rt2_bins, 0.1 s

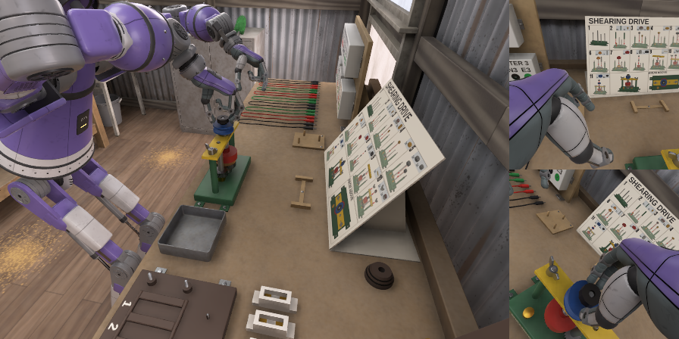R 474 1 196, -1 -1 -100, 94 34 -1, 35, tips 15 22 124, 24 72 125, 7 72 125, -10 40 63. L 511 206 211, 10 -56 -82, -98 -17 0, 41, tips 15 -8 124, 15 -85 125, 7 -44 74, -10 -40 66. Base. Camera 694 -679 529, -16 80 -58, 98 19 0

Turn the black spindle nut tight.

0 128 128 128 128 128 163 180 128 130 128 128 126 128 128 126 128 128 128 129 128 128 128 128 128 128 146 128 128 128 128 128 128 128 128 128 128 128 128 128 128 128
